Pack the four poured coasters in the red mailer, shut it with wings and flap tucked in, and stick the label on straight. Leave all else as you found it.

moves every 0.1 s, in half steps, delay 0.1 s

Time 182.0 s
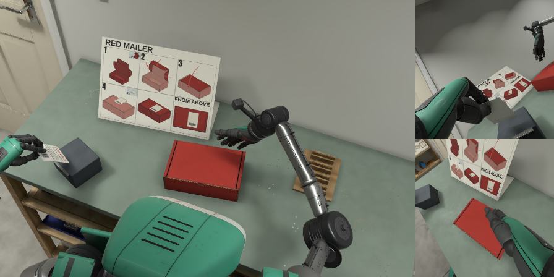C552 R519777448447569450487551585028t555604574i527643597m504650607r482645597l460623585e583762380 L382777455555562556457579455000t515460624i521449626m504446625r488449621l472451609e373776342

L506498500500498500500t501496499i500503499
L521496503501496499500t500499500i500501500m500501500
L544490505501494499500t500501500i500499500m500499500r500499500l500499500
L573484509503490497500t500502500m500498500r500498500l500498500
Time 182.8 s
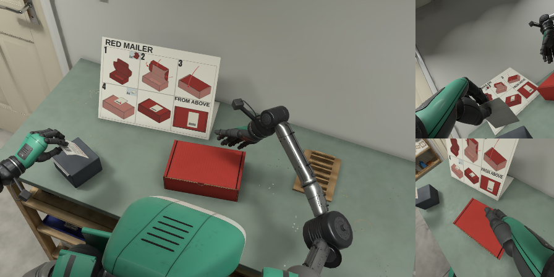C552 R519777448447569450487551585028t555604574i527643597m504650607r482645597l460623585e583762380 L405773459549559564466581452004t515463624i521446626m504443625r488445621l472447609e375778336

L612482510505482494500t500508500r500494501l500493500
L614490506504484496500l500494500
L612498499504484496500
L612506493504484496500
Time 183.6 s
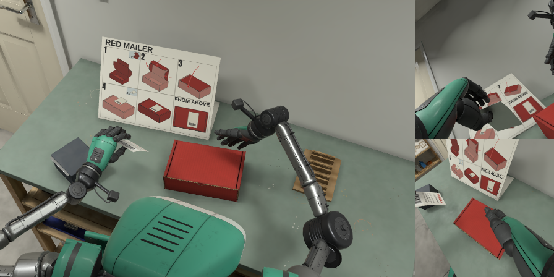C552 R519777448447569450487551585028t555604574i527643597m504650607r482645597l460623585e583762380 L452772459537552577484585450018t515471624i521439626m504439625r488438622l472436609e366747362

Re500500500 L611514491503484497500t500498500e576426678
L614512490504482496500e600474664
L615510486505480494500e617516645
L615508486505478494500t500499500e624552619
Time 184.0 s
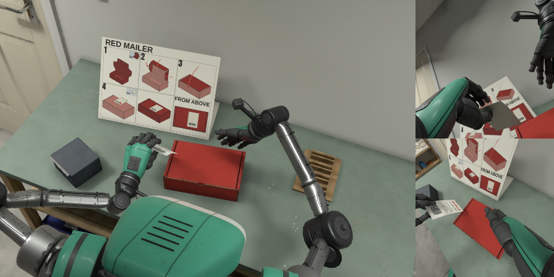C552 R519777448447569450487551585028t555604574i527643597m504650607r482645597l460623585e583762380 L472775458531550581492586450016t515469624i521439626m504439625r488438622l472436609e379738389

L614506485505478494500e627576592
L610506484504478493500e626590564
L597506486503482494500e612590537
L570504491504486496500e583570516
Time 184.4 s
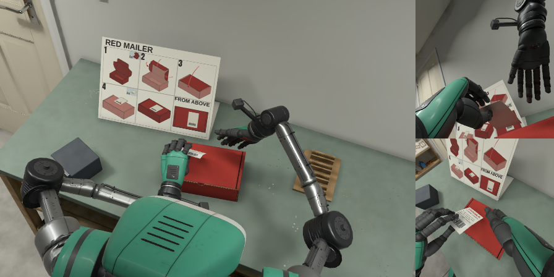C552 R519777448447569450487551585028t555604574i527643597m504650607r482645597l460623585e583762380 L499777454519546587505588452015t515469624i521439626m504439625r488438622l472436609e411757411

L542504492503492497500e550546505
L518498495e521520500
L504498498
hold
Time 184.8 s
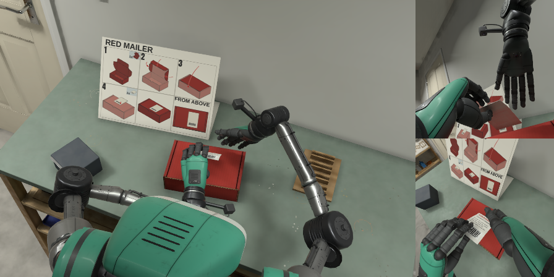C552 R519777448447569450487551585028t555604574i527643597m504650607r482645597l460623585e583762380 L506778453515545588509588453015t515468624i521439626m504439625r488438622l472436609e418763412

hold
L500500500t500500501
hold
R492502500 L496510507e494512495
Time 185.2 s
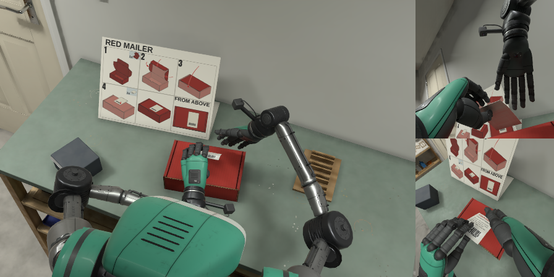C552 R519777448447569450487551585028t555604574i527643597m504650607r482645597l460623585e583762380 L506778453515545588509588453015t515469624i521439626m504439625r488438622l472436609e418763412

R480504504 L492522515e488528486
R466506507500502500500 L491542519e485544478
R457508509 L491558519499500499500t500500499e489546476
R452514508 L493566510
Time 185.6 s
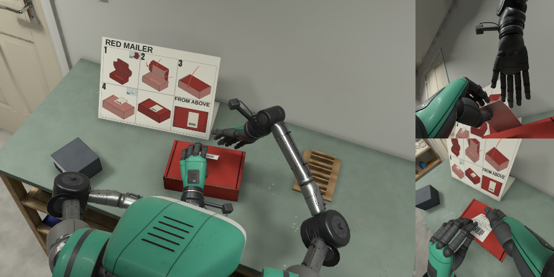C552 R515778449447569450487551585028t555604574i527643597m504650607r482645597l460623585e581762381 L505782456515545588509588453015t515469625i521439626m504439625r488438622l472436609e416768409

R455518505 L497564503
R462530498e489510501 L500548500t499501500
R470544489 L501530499
R481548488 L501512499
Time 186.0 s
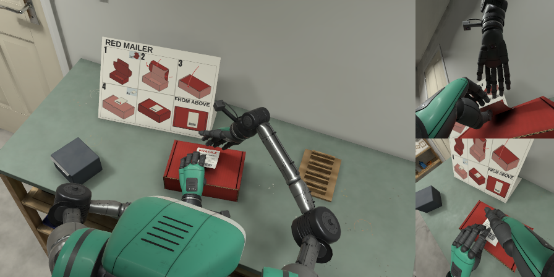C552 R505783449447569450488551585028t555604574i527643597m504650607r482645597l460623585e576764382 L504796458515545588510588453015t515469624i521439626m504439625r488438622l472436609e416775406

R491546492
R497536497 L500500500
R499526499
R500514500 Lt501500500
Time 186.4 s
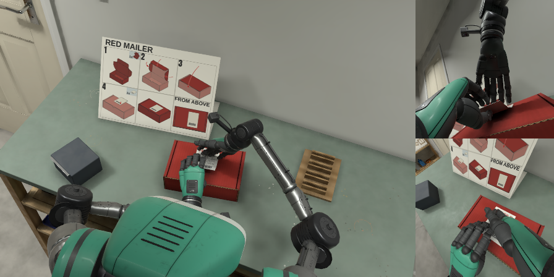C552 R503792448447569451487551585028t555604574i527643597m504650607r483645597l460623585e576768381 L504797458515546588510588453015t514469624i521439626m504439625r488438622l472436609e417776406

hold
R500508500r497499501
R500508500496500502500r496499501
hold
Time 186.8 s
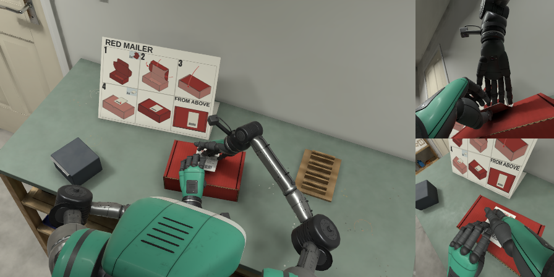C552 R503792448447570452488550586028t555604574i527643597m504650607r485646597l460623585e577769380 L504797457515545588510588453015t515469624i521439626m504439625r488438622l472436609e417776406

Rr495499501
hold
Rr494498502 L500500503
hold
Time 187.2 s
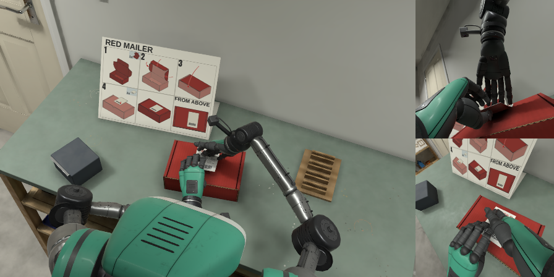C552 R503792448447570453488549586028t555604574i527643597m504650607r485645597l460623585e577769380 L504797457515545588510588453015t515469624i521439626m504439625r488438622l472436609e417776406

Rr494498502
Rr493498502
hold
hold
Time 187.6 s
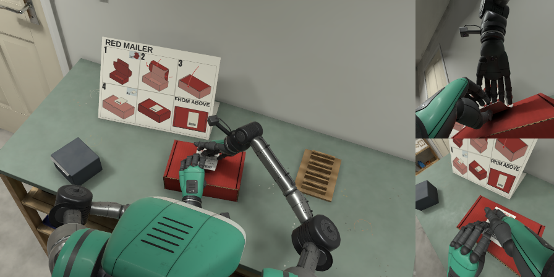C552 R503792448447570453488549586028t555604574i527643597m504650607r484645597l460623585e577769380 L504797458515545588510588453015t515469624i521439626m504439625r488438622l472436609e417776406

R501514501r493498502 Lt501499500
R501516501
Rr493498502 L501500499
R501514499r493498501 L500500497
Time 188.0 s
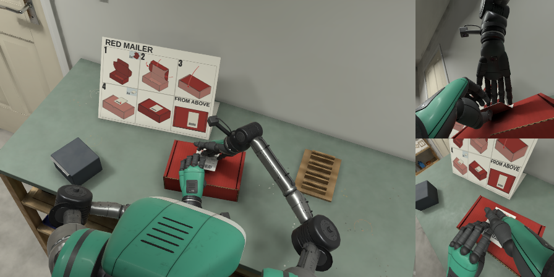C552 R503793448447571453488548587028t555604574i527643597m504650607r483645598l460623585e577769380 L504797458515545588510588453015t515469624i521439626m504439625r488438622l472436609e417776406

Rr492499500 L500500494
L498500490
Rr492498501 L498500487
L497498486
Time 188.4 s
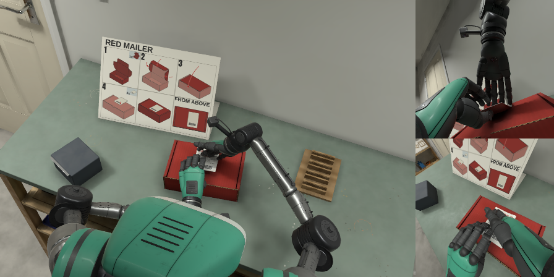C552 R503793448447571454488548587028t555604574i527643597m504650607r483645598l460623585e577769380 L504797457515546588509588453016t516470625i521439626m504439625r488438622l472436609e416776406

L496496483t499497499
L495498479
Rr491500499 L496498475t498497498
L496498478t498498499
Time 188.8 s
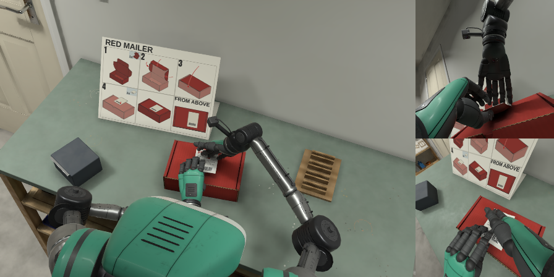C552 R503793448447571454488548587028t555604574i527643597m504650607r484643599l460623585e577769380 L504797453515545588510588453015t516469625i521439626m504439625r488438622l472436609e416777405

Rr491501499 L498500490t499500500
Lt500500501
hold
Rr491500499
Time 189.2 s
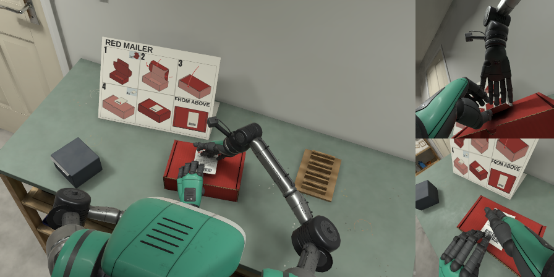C552 R502793447447571453488548587028t555604574i527643597m504650607r483644599l460623585e577769380 L503797451515545588509588453014t515468624i521439626m504439625r488438622l472436609e415777404

Rr490500499
Rr490500498
L502502504
Rr490501498
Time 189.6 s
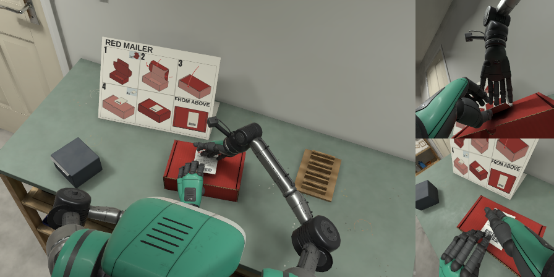C552 R502793447447571453487548587028t555604574i527643597m504650607r483644598l460623585e577769380 L503797451515545588510588453014t515468625i521439626m504439625r488438622l472436609e415777404

Rr490500499
L500502503
Rr490501498
hold
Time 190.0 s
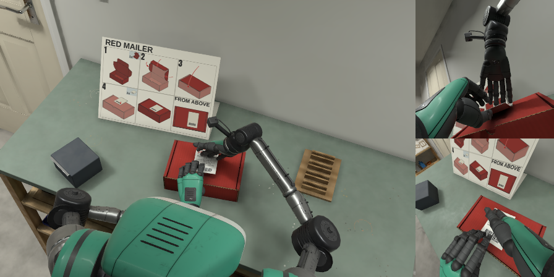C552 R502793447447571453487548587028t555604574i527643597m504650607r483644598l460623585e577769380 L503797451515545588510588453014t515468625i521439626m504439625r488438622l472436609e416777404

L489500501e490492502
Rr490500498 L476500497e477488498
Rr490499499 L455500499e457484491
Rr490500498 L436502504e441480484
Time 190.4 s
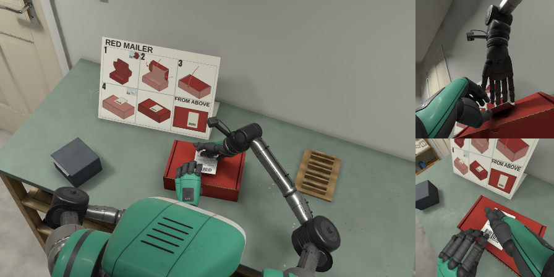C552 R502793447447571453487548587028t555604574i527643597m504650607r483645598l460623585e577769380 L501797450515545588509588453014t515468625i521439626m504439625r488438622l472436609e413776404

Rr490501498 L426502516
L426502527
Rr490501498 L442510528
R504512504 L461520522
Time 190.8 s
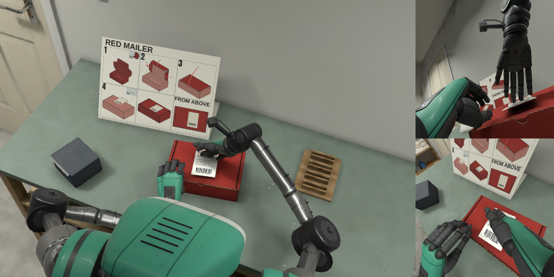C552 R502793447447571453487548587028t555604574i527643597m504650607r482645598l460623585e577769380 L486797453515545588509588453014t515468625i521439626m504439625r488438622l472436609e400771400

R498512514 L481526512
R489514527 L493524505
R478514515 L500516503
R471516493490498502500
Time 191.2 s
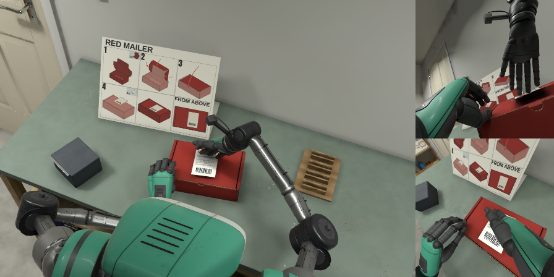C552 R501793450447571454488548587028t555604574i527643597m504650607r479646596l460623585e574768382 L481801455515545588510588454010t515463624i521439626m504439625r488438622l472436609e396771398

R474518463r494499499 Lt500506501
R482518440r496497503 L502508504499500501500t499508501
R487514426r497494508 Lt499510502
R491512424490498502500r500492512e533520470 Lt499511502
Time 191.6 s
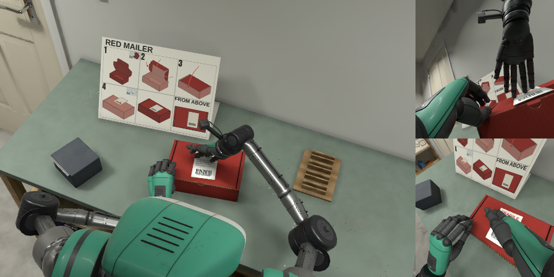C552 R496794442447571454488548587028t555604574i527643597m505650606r475653585l460623585e578772378 L481801455515546588509588453008t516461623i521439626m504439625r488438622l472436609e396771398

R508512434m499503496r499491513 Lt499512502
R530512452m499503495r499491513 L499508504t499513502
R544508481r500491511 Lt499513502
R547508508m500503496r498491511 Lt498514502
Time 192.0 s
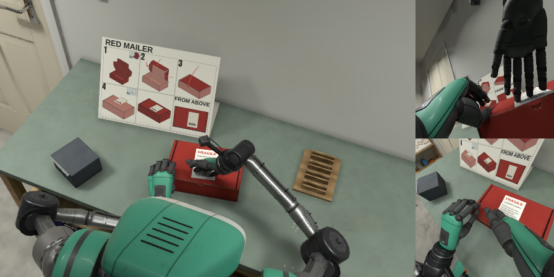C552 R498794431447571453487548587028t555604574i527643597m504651606r481650591l460623585e584774373 L481801455515545588509588453010t516463623i521439626m504439625r488438622l472436609e396770398

R537508539m500500499r496492508 Lt498514502
R524508563r493492507 Lt497515502
R516508574m500500499r493495504 Lt497515502
R513510577m500505494r492498501 Lt497515502
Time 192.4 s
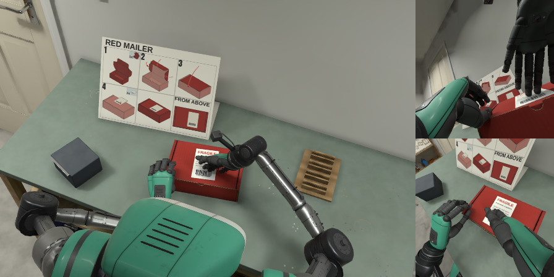C552 R505793437447570452486548586027t555604574i527643597m504649608r488636605l460623585e584772374 L481800455515545588510588453011t516465624i521439626m504439625r488438622l472436609e396770398

R512512570r491503497 Lt497515502
R510512558m500505494r490508494 Lt497516502
R509502535r489512491
R509488517m500503496r488514489 L500512503t497516502
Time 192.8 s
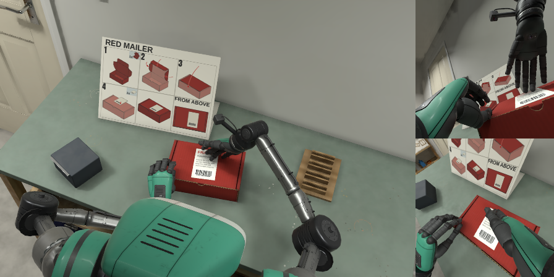C552 R507793450447570452486549586028t555604574i527643597m504651606r488626612l460623585e576768381 L481800455515545588510588453012t515466624i521439626m504439625r488438622l472436609e396770398

R520464499r488511490 L496498502
R535438486r492508491 L487478499t497516502e484480499
R553424472r503506495e543472485 L466450496
R565424464499500501500r507503498e550472478 L446428488t498506500
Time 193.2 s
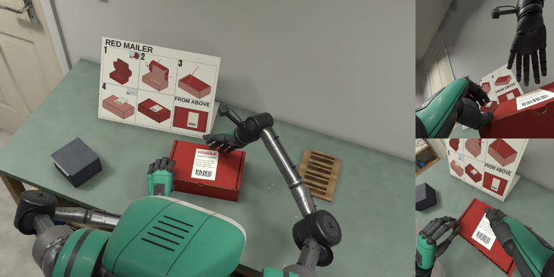C552 R511786451447569451487551585028t555604574i527643597m504650606r475642599l460623585e578765381 L480799455515546587509587452022t514476626i521439626m504439625r488438622l472436609e394769397

R559436468 L443430486t501492499
R543458477 L453452489t502487499
R524478489r501500500 L473474497t502488499
hold
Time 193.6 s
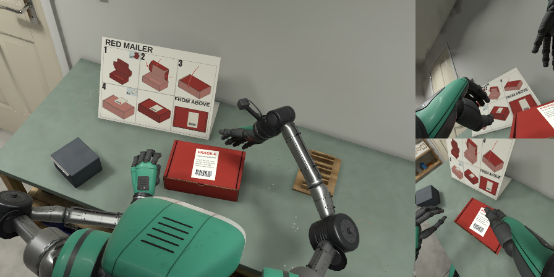C552 R523772444447569451487551585028t555604574i527643597m504650606r482645597l460623585e587760377 L468785453515546588509588453019t514472625i521439626m504439625r488438622l472436609e382758389

hold
hold
hold
hold
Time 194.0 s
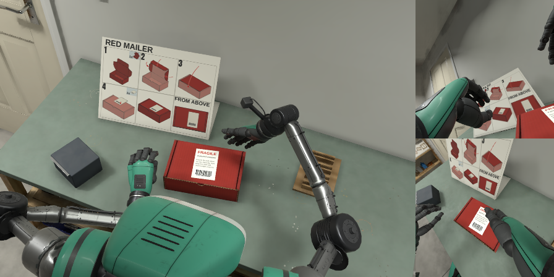C552 R524772445447569450487551585028t555604574i527643597m504650606r482645597l460623585e587760377 L468784453515545588509588453015t515468625i521439626m504439625r488438622l472436609e382758389

L500500497
L498500496
hold
hold
